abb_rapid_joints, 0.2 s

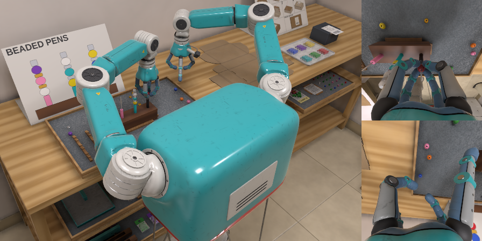R joints 108 65 -100 92 112 -79 -6, 509 -284 146, -1 -1 -100, 65 76 -1, 24, tips 0 -19 111, 92 0 112, 0 19 111, -90 0 114. L joints 105 11 -74 64 -81 91 26, 461 -82 138, -1 -1 -100, 67 -75 0, 11, tips 0 12 123, 13 0 123, 0 -13 123, -12 0 123. Torso joints 337. Base. Camera -418 564 930, 56 -52 -65, -65 -76 6
T_ROB_R: MoveAbsJ [108.0,65.2,-99.6,92.1,111.8,-79.4,-6.0], vmax, fine, tool0;
T_ROB_R: g_MoveTo 24.2;
T_ROB_R: Set_thumb [0.0,-18.9,111.0];
T_ROB_R: Set_index [92.1,0.0,112.1];
T_ROB_R: Set_middle [0.0,18.7,111.0];
T_ROB_R: Set_ring [-90.0,0.0,113.9];
T_ROB_L: MoveAbsJ [105.0,10.9,-73.7,63.5,-81.1,91.2,25.8], vmax, fine, tool0;
T_ROB_L: g_MoveTo 11.5;
T_ROB_L: Set_thumb [0.0,11.5,123.5];
T_ROB_L: Set_index [13.1,0.0,123.0];
T_ROB_L: Set_middle [0.0,-13.3,123.0];
T_ROB_L: Set_ring [-12.0,0.0,123.2];
Set_torso [336.7];
Set_base [0.0,0.0,0.0];

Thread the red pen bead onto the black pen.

T_ROB_R: Set_thumb [0.0,-18.8,111.0];
T_ROB_R: Set_index [96.4,0.0,108.1];
T_ROB_R: Set_middle [0.0,18.1,110.7];
T_ROB_R: Set_ring [-93.7,0.0,110.5];
T_ROB_L: MoveAbsJ [104.3,11.0,-74.0,64.0,-81.5,90.6,25.9], vmax, fine, tool0;
T_ROB_L: g_MoveTo 0.0;
T_ROB_L: Set_thumb [0.0,7.9,122.2];
T_ROB_L: Set_index [8.0,0.0,120.3];
T_ROB_L: Set_middle [1.0,-6.4,119.5];
T_ROB_L: Set_ring [-6.1,0.0,120.6];
Set_base [-0.2,0.0,0.0];
